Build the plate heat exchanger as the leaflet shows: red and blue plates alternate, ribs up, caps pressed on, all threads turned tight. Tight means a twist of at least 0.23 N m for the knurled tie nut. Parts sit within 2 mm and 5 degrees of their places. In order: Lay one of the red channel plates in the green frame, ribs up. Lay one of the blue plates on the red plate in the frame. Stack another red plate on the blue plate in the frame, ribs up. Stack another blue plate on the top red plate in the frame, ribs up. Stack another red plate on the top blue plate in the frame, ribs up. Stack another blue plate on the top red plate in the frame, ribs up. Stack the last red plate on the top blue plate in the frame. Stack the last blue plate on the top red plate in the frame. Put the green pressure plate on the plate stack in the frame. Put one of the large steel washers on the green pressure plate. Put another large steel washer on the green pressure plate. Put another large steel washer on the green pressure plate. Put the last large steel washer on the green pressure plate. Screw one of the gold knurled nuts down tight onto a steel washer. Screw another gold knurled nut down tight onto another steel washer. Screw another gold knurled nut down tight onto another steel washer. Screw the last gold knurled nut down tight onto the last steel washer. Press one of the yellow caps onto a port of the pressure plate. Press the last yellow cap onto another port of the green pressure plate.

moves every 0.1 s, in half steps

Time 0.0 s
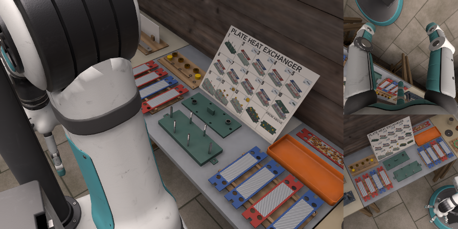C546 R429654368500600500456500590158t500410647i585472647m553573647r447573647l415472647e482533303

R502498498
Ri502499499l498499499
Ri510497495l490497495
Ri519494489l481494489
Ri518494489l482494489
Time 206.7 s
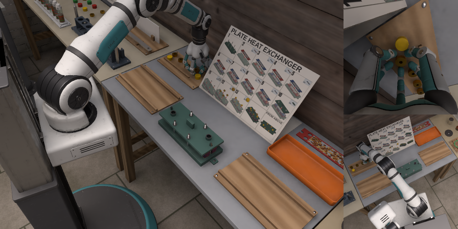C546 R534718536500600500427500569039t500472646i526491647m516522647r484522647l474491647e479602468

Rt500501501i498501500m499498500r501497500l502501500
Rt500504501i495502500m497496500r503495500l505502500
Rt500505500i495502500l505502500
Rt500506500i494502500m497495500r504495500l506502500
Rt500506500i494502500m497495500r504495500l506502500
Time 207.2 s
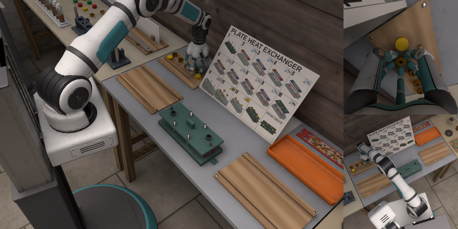C546 R534718536500600500427500569029t500477647i522493647m513519647r487518647l478493647e479601468

Rt500506500i494502500m497495500r504495500l506502500
Rt500506499i494502499m496495499r504494499l506502499
Rt500503498i495502497m497496497r503496497l504501497
Rt500506496i491503494m494492494r506492494l509503494
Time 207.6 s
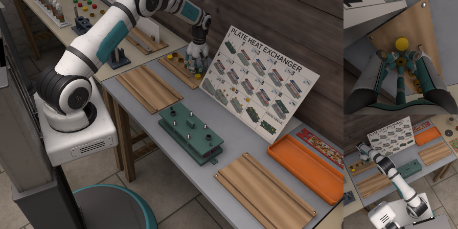C546 R534717536500600500427500569023t500480648i519494648m512516648r489515648l482494648e479601468

Rt500509494i487504492m492489492r508488491l513504492
hold
Rr508489493
Rt500509496
Rl511505494
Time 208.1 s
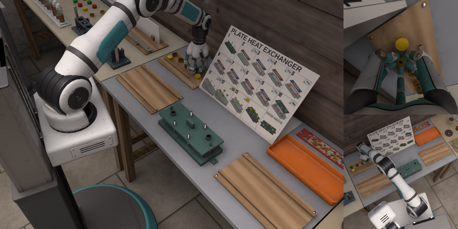C546 R534718536500600500427500569022t500481646i518494647m511516646r490514647l482494646e479601468

Ri487504493
R500494498
R500480498
R499462496
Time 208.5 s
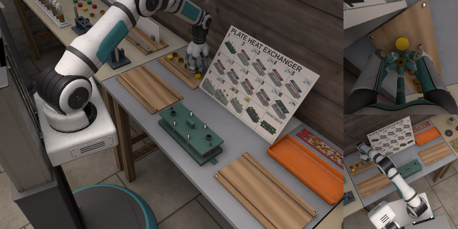C546 R534716536500600500427500569022t500481647i518494647m511516646r490514647l482494646e479601467

R498442488500498500500
R496432477500494500500
R494436461500488500500
R493446446500484502500
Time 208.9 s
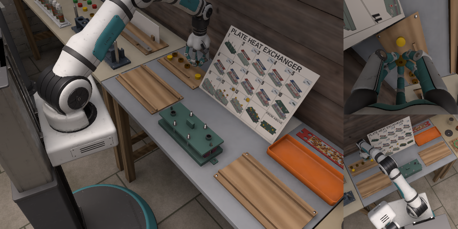C546 R533703531501600500424500565022t500481647i518494647m511516646r490514647l482494646e476591462

R491458432500480502500
R491468421500476500500
R489476409500474500500m494489494r507490494l511505494
R489482397498470500500
